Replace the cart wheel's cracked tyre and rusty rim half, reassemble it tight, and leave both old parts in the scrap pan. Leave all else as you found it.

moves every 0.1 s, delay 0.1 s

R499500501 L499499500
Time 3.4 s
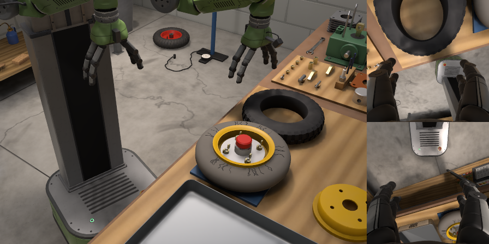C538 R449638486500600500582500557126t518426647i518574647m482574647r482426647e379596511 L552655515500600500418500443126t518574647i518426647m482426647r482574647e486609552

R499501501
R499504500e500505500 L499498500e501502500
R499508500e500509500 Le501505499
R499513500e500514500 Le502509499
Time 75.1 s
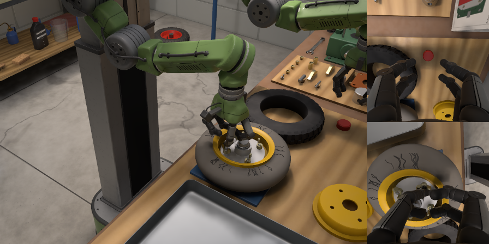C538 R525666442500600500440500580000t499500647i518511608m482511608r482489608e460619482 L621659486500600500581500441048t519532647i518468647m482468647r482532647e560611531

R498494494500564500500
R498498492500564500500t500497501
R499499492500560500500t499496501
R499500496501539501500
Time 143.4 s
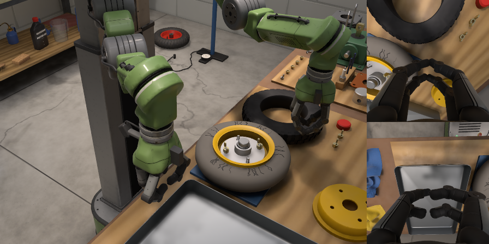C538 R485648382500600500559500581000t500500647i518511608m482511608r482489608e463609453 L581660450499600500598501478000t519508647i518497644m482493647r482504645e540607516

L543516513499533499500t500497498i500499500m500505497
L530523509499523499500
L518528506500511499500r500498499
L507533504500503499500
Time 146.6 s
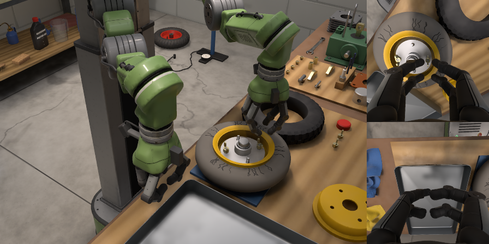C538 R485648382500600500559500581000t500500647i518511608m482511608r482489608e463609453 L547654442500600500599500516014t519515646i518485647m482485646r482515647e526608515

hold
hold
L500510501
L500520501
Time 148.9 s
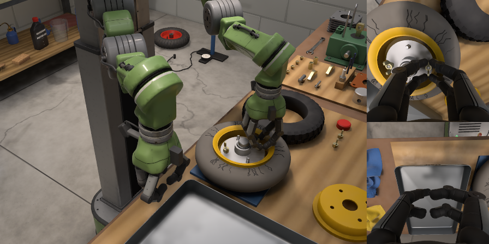C538 R485648382500600500559500581000t500500647i518511608m482511608r482489608e463609453 L547666442500600500599500517000t519508646i518494646m482494646r482508646e525612516

hold
Lm500509496
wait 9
L499499502500494500500
L499498501500483500500
L499498501499474500500
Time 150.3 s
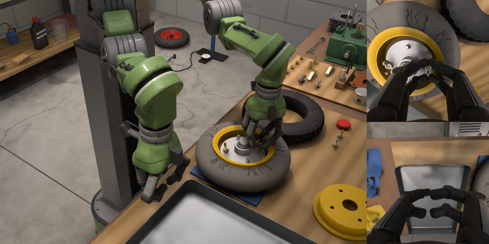C538 R485648382500600500559500581000t500500647i518511608m482511608r482489608e463609453 L547666442500600500598500519000t519508646i518494646m482494646r482507646e525612516

L499498502499470500500t499489495m500512494
L499497502500476500500t499487494i500510495m500515493
L499495502500487500500t499485493r500490495
L499492502t499488495i500509496m500515493r500491496
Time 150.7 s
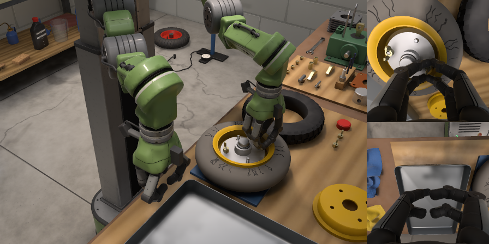C538 R485648382500600500559500581000t500500647i518511608m482511608r482489608e463609453 L547665442500600500585500552000t520509647i518500643m482492646r482502644e525611516

L500492502t499490496i500508496m500513494r500492496
L500487502t499489495i500511495m500515492r500490495
L500484502t500489495i500510496m500514493r500491496
L500486502t500488495i500511495m500515493r500489495
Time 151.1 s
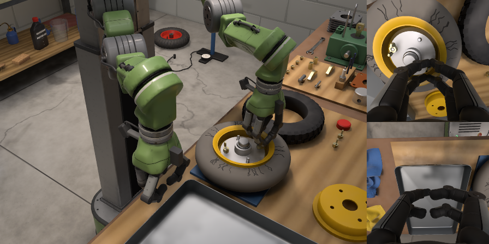C538 R485648382500600500559500581000t500500647i518511608m482511608r482489608e463609453 L547662442500600500583500555000t519509647i518498644m482492646r482503644e525610516

Lt500487494i500512494m500516492r500488494
L500498501
Li500513494
hold
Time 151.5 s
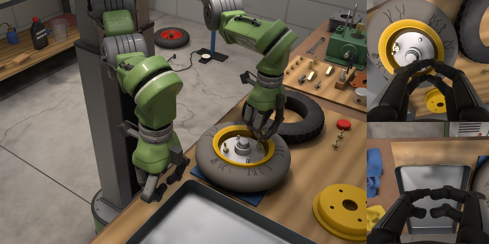C538 R485648382500600500559500581000t500500647i518511608m482511608r482489608e463609453 L547659442500600500583500555000t519509647i518498644m482493646r482503644e525608516

L495498501500503500500t500489494i500510495m500514493r500490495
L487496500500507500500t500497497i500500499m500505497r500499499
L477494498500512500500t500505499i500489502m500495500r500509502
L469493497500517500500t499508500i500485502m500491500r500513502
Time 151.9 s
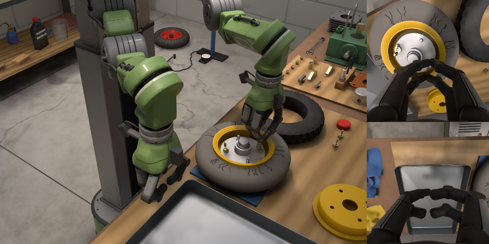C538 R485648382500600500559500581000t500500647i518511608m482511608r482489608e463609453 L545658442500600500586500552000t519509647i518498644m482492646r482504644e524608515

L465493496500520500500
L465492495500519500500t500504501i500493501
L470493496500517501500m500498500r500502500
L476494497500513501500t500499500
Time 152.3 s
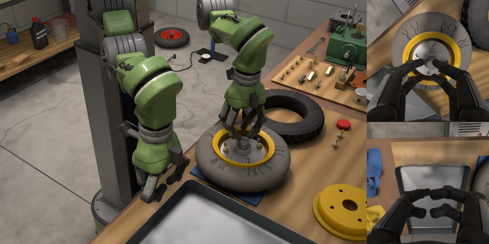C538 R484648382500600500559500581000t500500647i518511608m482511608r482489608e463609453 L532655440501600500596499529016t518516647i518484646m482484646r482516646e519608515

L485496499500509500500
Li500501500
Lt500499500m500501500r500499500
hold
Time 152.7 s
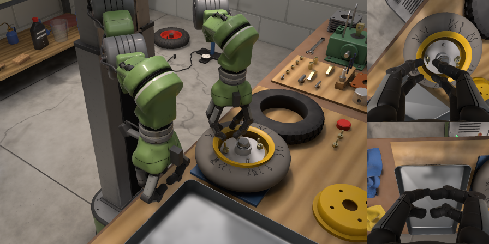C538 R485648382500600500559500581000t500500647i518511608m482511608r482489608e463609453 L525654438500600500599500515016t518516647i518484647m482484646r482516646e516607514

hold
hold
L499510502
L499520502500499500500
L500524503
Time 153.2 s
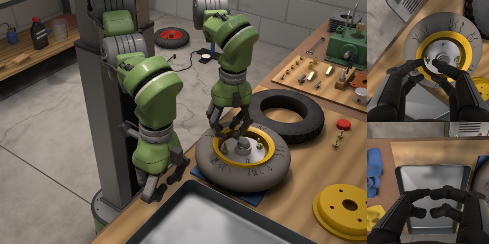C538 R485648382500600500559500581000t500500647i518511608m482511608r482489608e463609453 L525655438500600500599500515014t518515647i518485646m482485646r482515646e516608514

L501520502e500510503
L500517502
L500513502
hold
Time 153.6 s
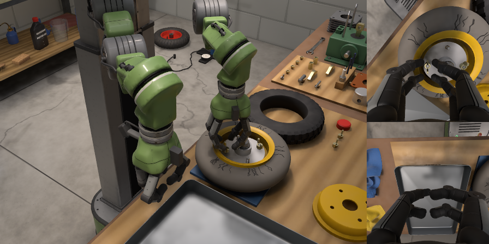C538 R485648382500600500559500581000t500500647i518511608m482511608r482489608e463610453 L525664439500600500599500516014t518515647i518485646m482485646r482515646e516612515

L500502502
hold
hold
Lt500495500i500504501m500504501r500496501
L499500501
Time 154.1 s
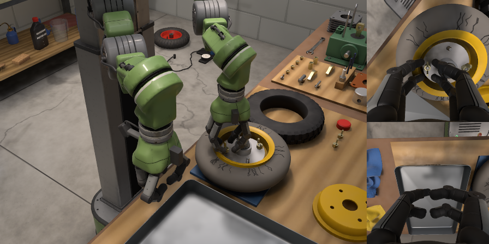C538 R485648382500600500559500581000t500500647i518511608m482511608r482489608e463610453 L525666439500600500599500516013t518515647i518486646m482485646r482515646e516612515

Lt500494500i500504500m500504500r500495500
Lt500494500i500506500m500505500r500494500
Lt500495500i500506500m500505500r500494500
Lt500496500m500505500r500494500
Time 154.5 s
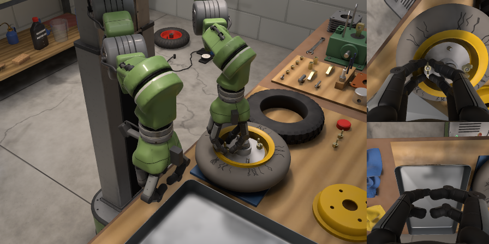C538 R485648382500600500559500581000t500500647i518511608m482511608r482489608e463610453 L525666439500600500599500516001t518508647i518491647m482491647r482509647e516612515

Lt500498499i500503499m500502499r500497499
Lt500493496i500509495m500507496r500492495
Lt500489494i500515492m500513493r500486492
Lt500487494i500518491m500516492r500483492
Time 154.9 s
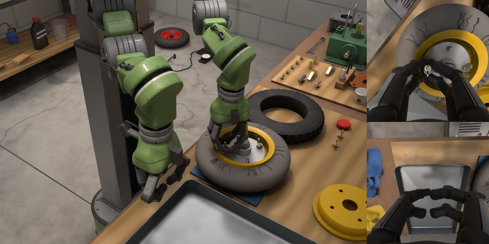C538 R485648382500600500559500581000t500500647i518511608m482511608r482489608e463610453 L525666439500600500599500516000t518507647i518492647m482492646r482507647e516612515

Lr500484492
hold
L500499502500493500500
L500499502500482500500
L499499501500474500500
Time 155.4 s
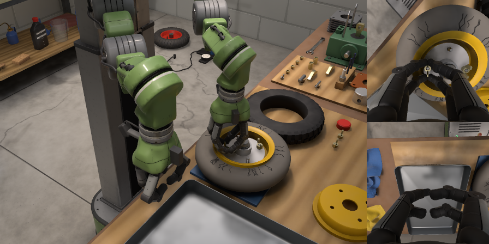C538 R485648382500600500559500581000t500500647i518511608m482511608r482489608e463610453 L525666439500600500597500522000t519505646i518493647m482493646r482506646e516612515

L499498501499471500500
L500496501499477500500
L500494502500488500500
L500492502500496500500r500486493
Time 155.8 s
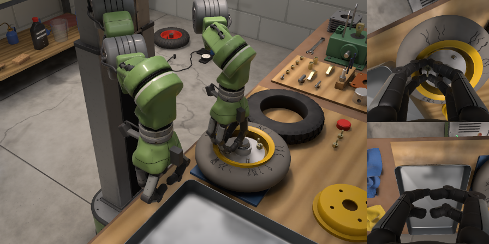C538 R485648382500600500559500581000t500500647i518511608m482511608r482489608e463610453 L525665439500600500584500554000t519506647i518493647m482493646r482506646e516611515

L500490502t499491495i500515493m500513494r500488495
L500488501t499492496i500512494m500510495r500491496
L500485501
L499486501
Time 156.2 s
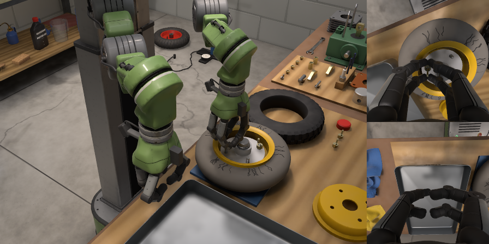C538 R485648382500600500559500581000t500500647i518511608m482511608r482489608e463610453 L525661439500600500583500555000t518506646i518493647m482493646r482507646e516610515

L499492502i500513494r500490495
L500497502
hold
hold
L510495503
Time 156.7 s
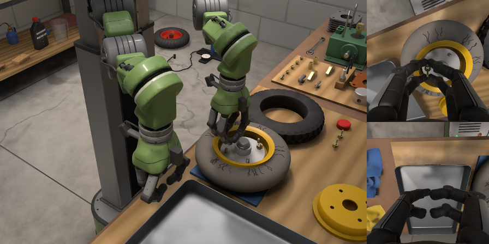C538 R485648382500600500559500581000t500500647i518511608m482511608r482489608e463610453 L525659439500600500583500555000t518506646i518492647m482493646r482507646e516608515

L522492506500501500500
L536491510500505500500
L546493512500511500500
L554498514500521500500
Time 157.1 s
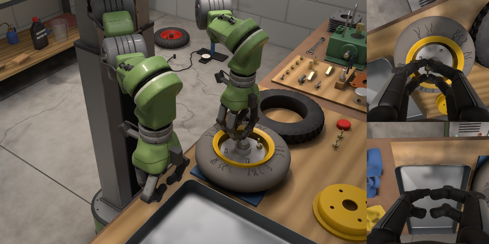C538 R484648382500600500559500581000t500500647i518511608m482511608r482489608e463610453 L533656441500600500585500553000t518506646i518492647m482493646r482507646e519608516

L558503515500529500500
L560506515500533500500t500490495i500515492m500512494r500488494
L560507515500534500500t500489495i500517492m500514494r500486494
L560507515500535499500t500489494i500518491m500515493r500485493
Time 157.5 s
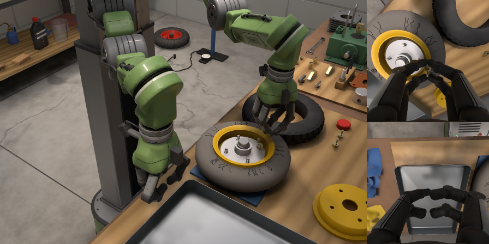C538 R485648382500600500559500581000t500500647i518511608m482511608r482489608e463610453 L556657446499600500598501520000t518506646i518492647m482493646r482507646e529609517

L560507515499535499500
L559507515499534499500
L557508515499533499500
L548513513500529499500
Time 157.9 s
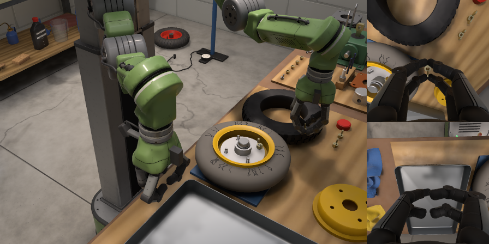C538 R485648382500600500559500581000t500500647i518511608m482511608r482489608e463610453 L581661451499600500596501472000t519505646i518493646m482493646r482506646e541608517

L537519510500524499500
L522525506500514499500
L511530504499506499500
L503533502
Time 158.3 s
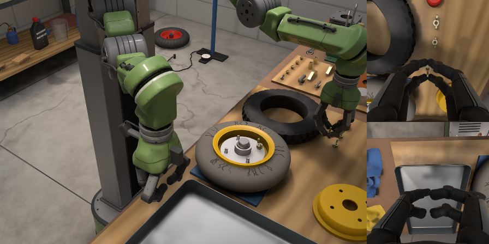C538 R485648382500600500559500581000t500500647i518511608m482511608r482489608e463610453 L597668455499600501581501442000t519505646i518493646m482493646r482506646e550605516

L500533501
L499527501
L498519501
L499509501
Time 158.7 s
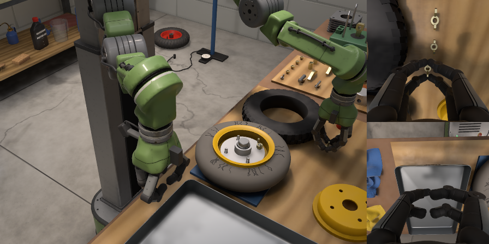C538 R485648382500600500559500581000t500500647i518511608m482511608r482489608e463610453 L598681455500600500581501441000t519505646i518493646m482493646r482506646e551605515

hold
hold
hold
R508500509500506500500 Lt500494498i500509496m500507497r500492497
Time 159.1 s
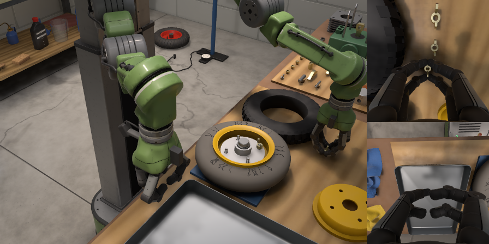C538 R485648382500600500559500581000t500500647i518511608m482511608r482489608e463610453 L598684455500600500581500441000t519505646i518493646m482493646r482506646e552604515

R517501518500514500500e504500510 Lt500499500i500501500m500501500r500499500
R526502528500522501500e505498518 L499494502t500501500i500499500m500499500r500501500e502495498
R533502535500528500500e506498521 L499487502t500501500i500499500m500499500r500502500e499502501
R539504542500533500500e506500523 L499479502t500502499i500498499m500498499r500502499e499505501
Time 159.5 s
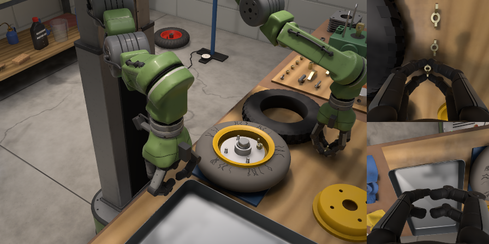C538 R491648388500600500572500570000t500500647i518511608m482511608r482489608e464609457 L598683455500600500581500441000t519507647i518491647m482492646r482508647e552603514

R543504545501536500500e506501522 L499472502t500503499i500498499m500497499r500502499e500502500
R545504546501537500500e507502519 L499463501t500507500i500494500m500493500r500506500e500499501
R545505546501538499500e508504516 L499459501i500495500m500494500e499499500
R545505546500539499500e509506513 L500462501m500497501e502496498
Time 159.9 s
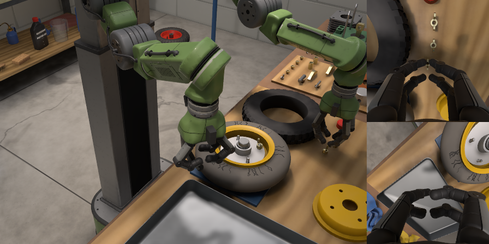C538 R508650405499600500596501528000t500500647i518511608m482511608r482489608e467610467 L598672455500600500581500441006t519510646i518489646m482489645r482511646e550606516

R545505546500539499500e511505511 L500471501m500499501e503493496
R545505546501538499500e514507508 L500483502e503493496
R544504545501537499500e516505506
R540504541501534499500e516504504
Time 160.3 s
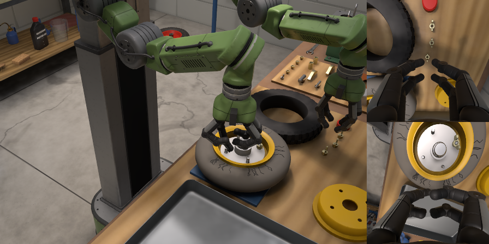C538 R527653423499600499597500475000t500500647i518511608m482511608r482489608e471612472 L598660455501600500581499441013t519515647i518485646m482485647r482515647e550605516

R535503535501530499500e517506503 Le501499499
R527502527500523499500
R519501520500517499500
R509501511
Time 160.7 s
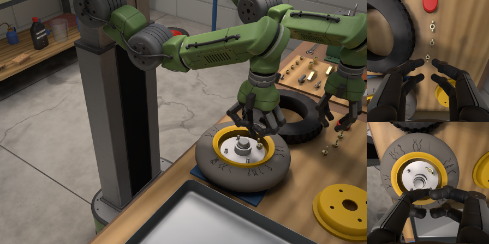C538 R542654437500600500578500437000t500500647i518511608m482511608r482489608e477614474 L598660455500600500581500441014t519515647i518485646m482485647r482515647e550605516

R502500504501503500500
hold
hold
hold
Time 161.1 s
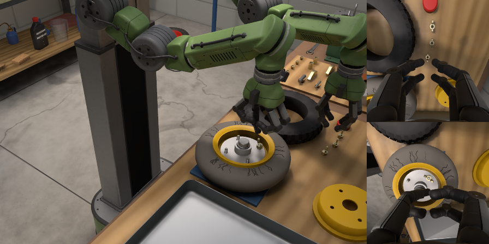C538 R544655440499600500573501431000t500500647i518511608m482511608r482489608e478615474 L598660455500600500581500441014t519515647i518485646m482485647r482515647e550605516

hold
R500499501
R500501501
R499506501
R499511501
